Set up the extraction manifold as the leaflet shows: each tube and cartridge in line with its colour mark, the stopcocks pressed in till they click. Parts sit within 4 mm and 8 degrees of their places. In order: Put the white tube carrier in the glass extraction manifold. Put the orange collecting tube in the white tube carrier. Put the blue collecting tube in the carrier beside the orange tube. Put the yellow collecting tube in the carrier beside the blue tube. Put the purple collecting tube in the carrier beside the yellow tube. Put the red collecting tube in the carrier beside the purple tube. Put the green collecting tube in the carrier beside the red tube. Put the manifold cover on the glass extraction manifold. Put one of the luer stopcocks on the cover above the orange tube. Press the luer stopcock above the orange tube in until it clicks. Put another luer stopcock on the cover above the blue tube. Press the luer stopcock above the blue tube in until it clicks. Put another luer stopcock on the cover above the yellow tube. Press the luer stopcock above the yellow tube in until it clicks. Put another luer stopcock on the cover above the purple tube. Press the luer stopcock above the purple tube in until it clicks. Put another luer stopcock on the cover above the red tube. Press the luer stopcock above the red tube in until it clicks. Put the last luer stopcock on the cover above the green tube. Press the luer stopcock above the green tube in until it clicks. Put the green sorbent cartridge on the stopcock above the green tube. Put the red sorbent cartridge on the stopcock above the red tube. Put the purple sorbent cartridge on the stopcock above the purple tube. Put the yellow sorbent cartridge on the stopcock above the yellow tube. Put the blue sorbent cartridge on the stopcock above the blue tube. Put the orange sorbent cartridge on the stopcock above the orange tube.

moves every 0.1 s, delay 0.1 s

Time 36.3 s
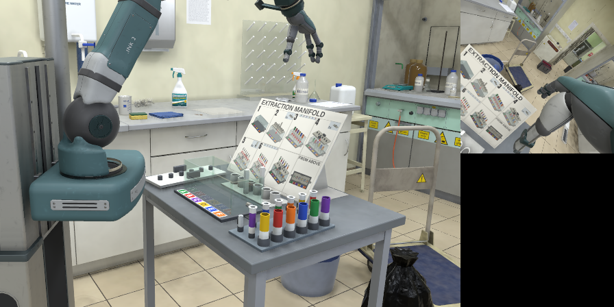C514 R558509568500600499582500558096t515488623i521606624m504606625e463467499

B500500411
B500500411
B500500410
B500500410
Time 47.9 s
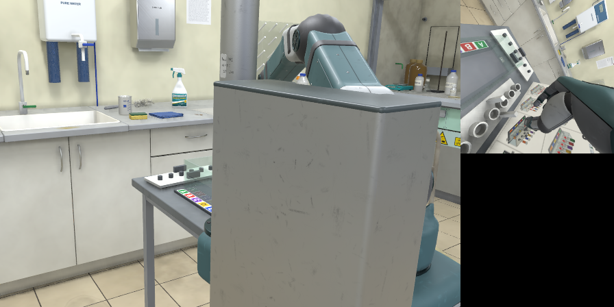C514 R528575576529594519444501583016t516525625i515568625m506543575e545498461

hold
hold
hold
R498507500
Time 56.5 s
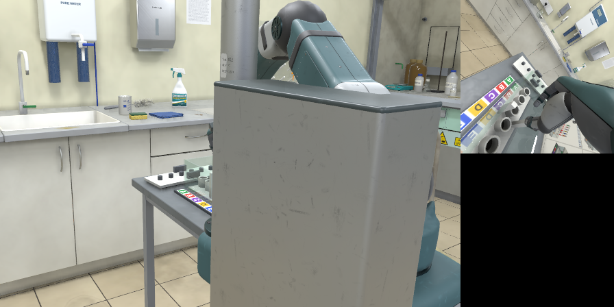C514 R499582559516598513445498584015t515526624i515568625m507543574e535493455

hold
hold
hold
B499500499
B497500496
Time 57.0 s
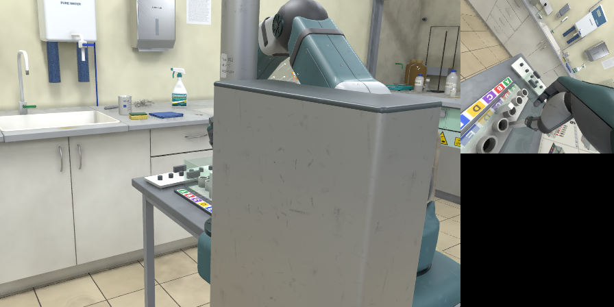C514 R499580559516598513445498584015t515526624i515568625m507543574e535492454

B494500491
B491500486
B487500481
B484500477
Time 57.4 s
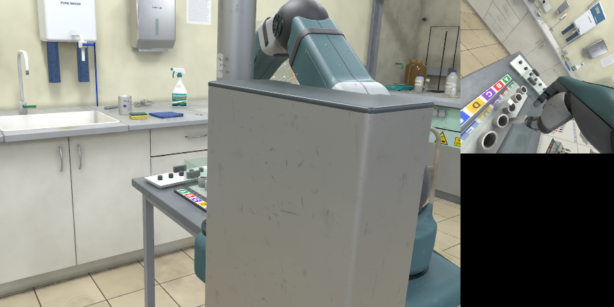C514 R502580559516598513448498585015t515526624i515568625m507543574e535492453

R501500500 B480501472
B477501467
B474501463
R500499499 B471501460
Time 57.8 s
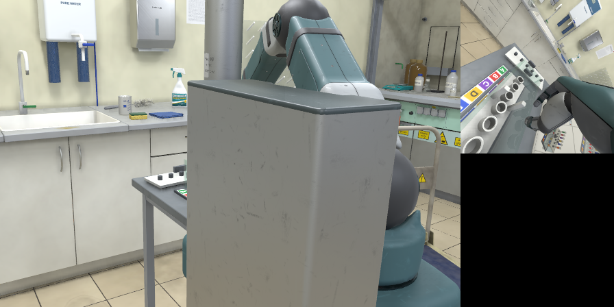C514 R511580557517598511456498590015t515526624i515568625m507543574e535492449

B468501455
B465502450
B463502445
R501500500 B460502443
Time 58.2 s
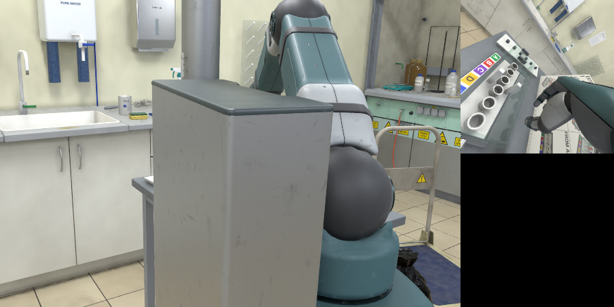C514 R525580552519598509468498595015t515526624i515568625m507543574e533492442

B457502440
B455503435
B453503431
B451503429
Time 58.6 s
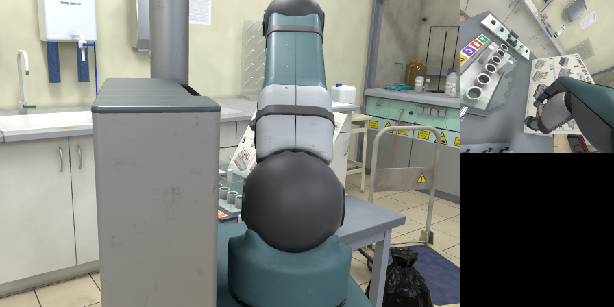C514 R541580544520598505486498599015t515526624i515568625m507543574e529492434

R500500500 B448504427
B446504423
B445504421
B444505419
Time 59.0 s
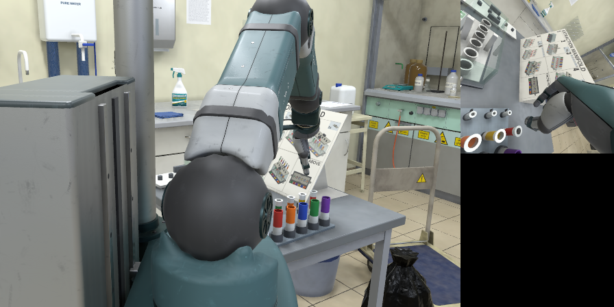C514 R558580529521598501508498600015t515526624i515568625m507543574e523492425

B442505417
R501500499 B441505417
B440505416
B439505412
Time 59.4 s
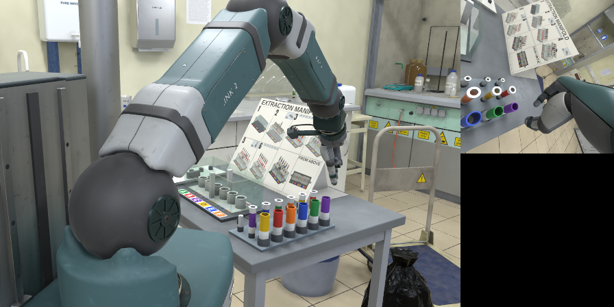C514 R573580509520598495532498595015t515526624i515568625m507543574e513492417

B438506413
B438506411
B438506412
B438506413
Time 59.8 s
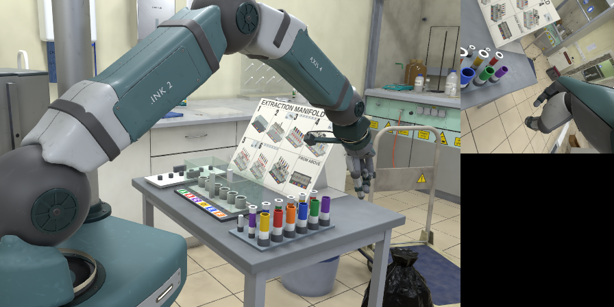C514 R583580484518598490556498583015t515526624i515568625m507543574e501492411

B437506412
B438506412
B439506413
B439506414
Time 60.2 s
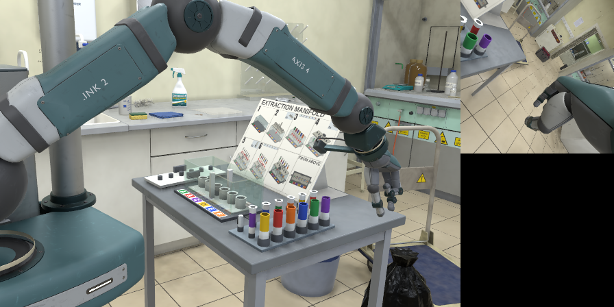C514 R586580458515598486576498565015t515526624i515568625m507543574e488492408

B440506417
B441505418
B442505421
B443505422
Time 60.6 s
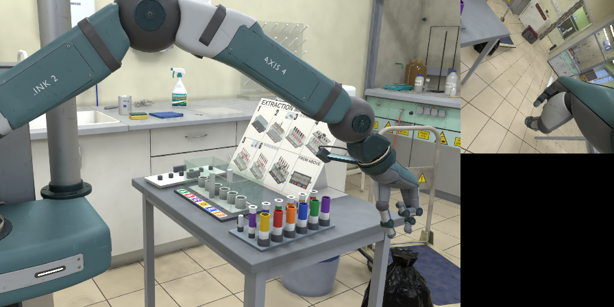C514 R582580432511598482590498544015t515526624i515568625m507543574e475492409

B445505424
B447504428
B448504431
R500500501 B450504433
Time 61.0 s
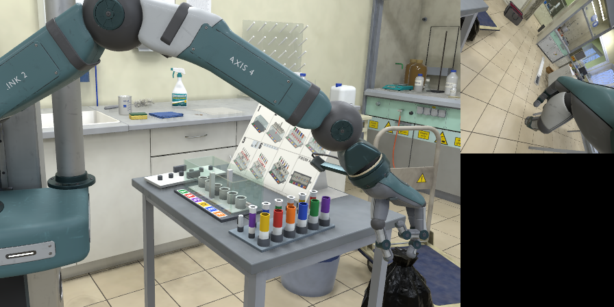C514 R573580410507598480598498522015t515526624i515568625m507543574e463492413

B452503435
B455503440
B457503443
B460502446
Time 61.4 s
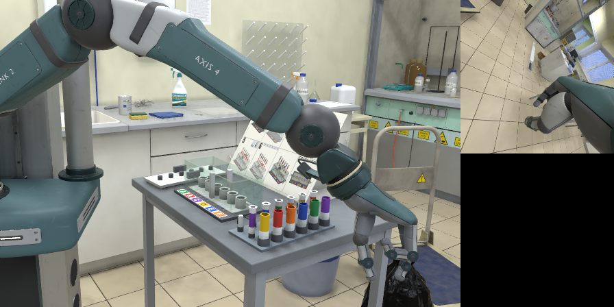C514 R562580393503598479600498501015t515526624i515568625m507543574e454492419

B462502451
B465502454
B467501457
R500500500 B470501463
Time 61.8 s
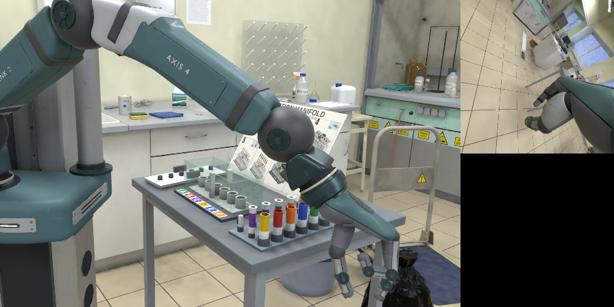C514 R550580382499598479599498485015t515526624i515568625m507543574e448492424

B473501466
B477501470
B480500474
R500500500 B483500478
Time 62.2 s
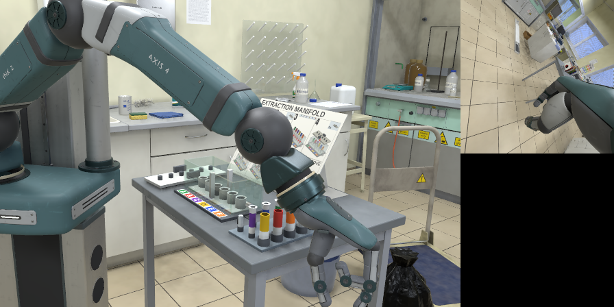C514 R542580376497598479597498475015t515526624i515568625m507543574e444492429

B486500481
B489500484
R500500500 B492500488
B495500492
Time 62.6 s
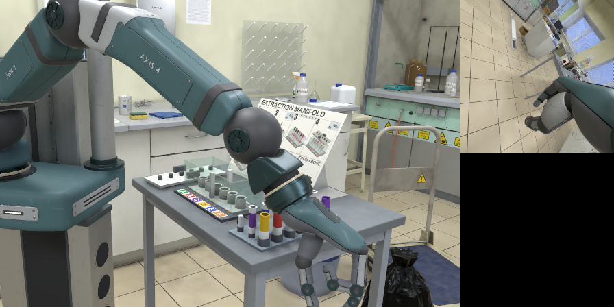C514 R538580374496598480595498470015t515526624i515568625m507543574e443492432

B498500497
B500500503
B501500511
B501500520
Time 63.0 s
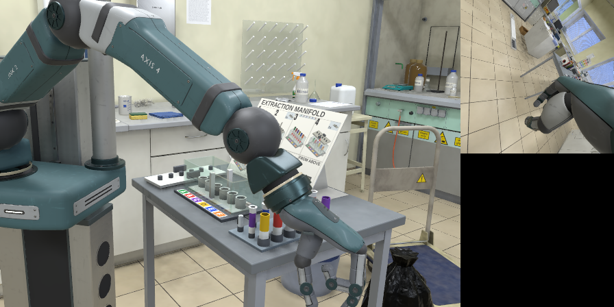C514 R538580375496598480596498471015t515526624i515568625m507543574e443492433

R501499501 B500500529
B500500537
R500500501 B500500544
B500500551
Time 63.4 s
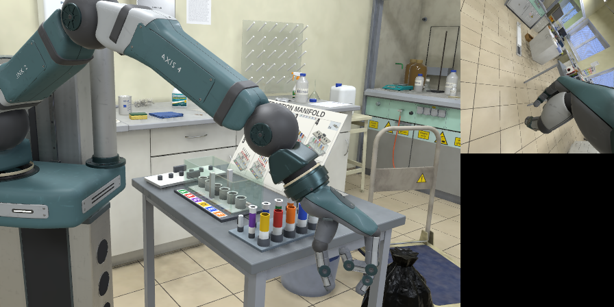C514 R548580389498598480598498479015t515526624i515568625m507543574e447492437

R500500501 B499500557
B499500563
B500500568
B500500573
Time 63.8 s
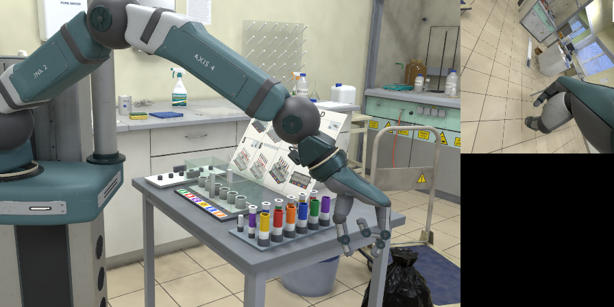C514 R562580418502598480600498496015t515526624i515568625m507543574e454492448

B500500577
R500499501499499500500 B500500581
B500500584
R500500500500500500500 B499500585
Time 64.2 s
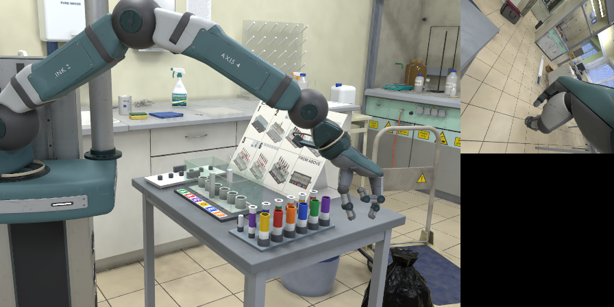C514 R572580459506598480598498520015t515526624i515568625m507543574e460492463

B499500586
B499500587
B500500587
R499499500 B500500586
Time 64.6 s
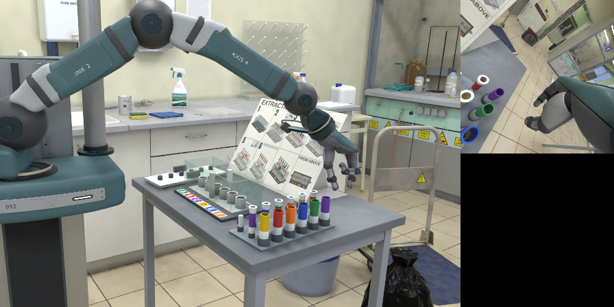C514 R573580505511598482590498543015t515526624i515568625m507543574e463492481

B500500584
B499500581
B499500578
B499500575
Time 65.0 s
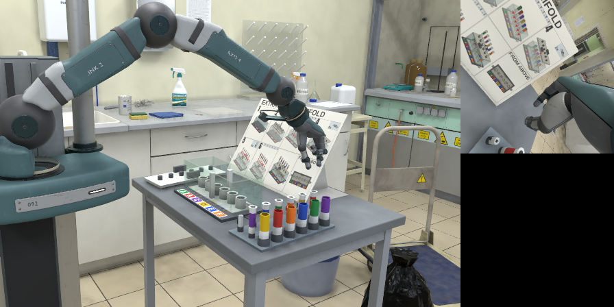C514 R562580549515598485577498564015t515526624i515568625m507543574e462492499

B500500569
R500500499 B500500564
B500500558
B500500552
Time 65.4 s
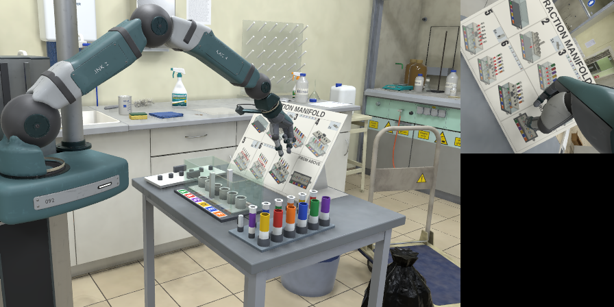C514 R546580581517598489563498578015t515526624i515568625m507543574e457492514

B500501545
B499501538
R501500499 B499501531
B500501523
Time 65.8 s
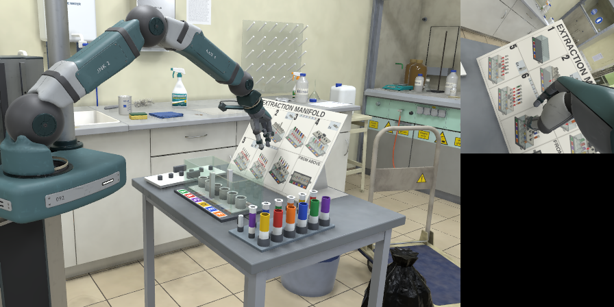C514 R532580600519598491553498585015t515526624i515568625m507543574e452492523

B500501515
R501500498 B500501506
R500499499
hold
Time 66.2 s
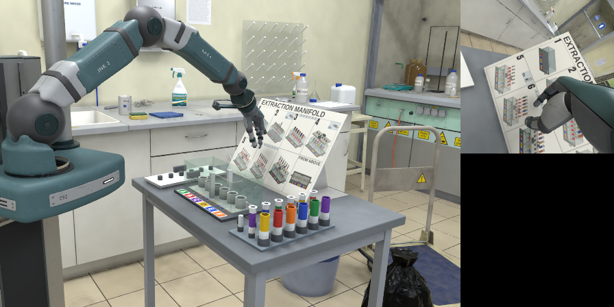C514 R528580605519598491549498587015t515526624i515568625m507543574e450492526

hold
R505500490500503501500t500496500i500504500 B500500500
R511501478501506501500
R517501464502509502500t500496500
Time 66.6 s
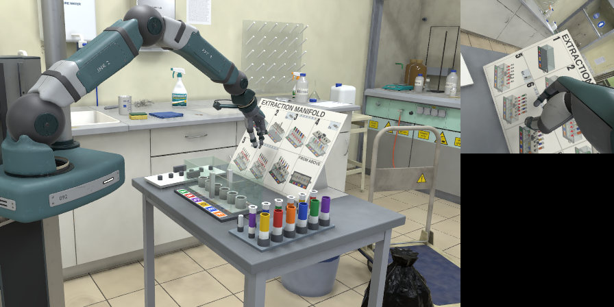C514 R529580603518598491552498586017t515525624i515570625m507543574e450492525

R520501456502511502500
R521501451502512503500
R521502448502513503500
R520502446502513503500
